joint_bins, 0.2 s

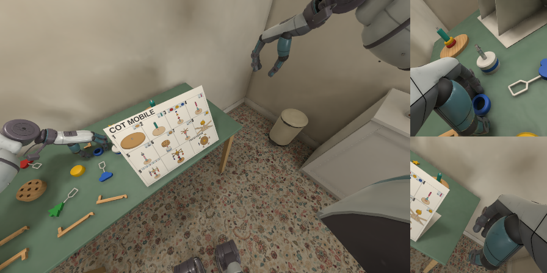R joints 74 84 -28 120 87 -70 12, 617 -409 362, 0 0 -100, 92 39 0, 38, tips 21 29 153, 34 87 154, 9 87 154. L joints 71 57 -49 83 98 -64 -61, 734 378 20, 0 0 -100, -34 94 0, 56, tips 21 -20 153, 34 -96 155, 9 -96 155. Torso joints 407. Base. Head -20 54. Camera 215 -25 628, 55 -20 -81, -34 -94 0

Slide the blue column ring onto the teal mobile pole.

128 128 128 128 128 128 128 82 128 128 128 128 128 128 128 128 128 128 128 128 128 128 128 128 83 128 123 128 128 134 128 128 133 128 128 128 128 128 128 128
